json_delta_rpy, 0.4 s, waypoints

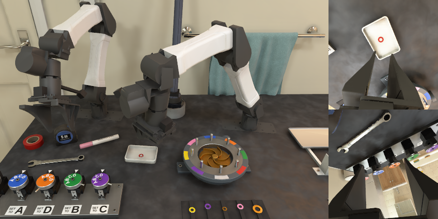R 318 -311 118, 59 13 -80, 5 98 20, 75. L 289 -68 101, -14 -13 -98, -82 57 4, 28. Camera 868 72 555, -84 -11 -53, -13 99 1

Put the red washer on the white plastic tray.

{"done": true}
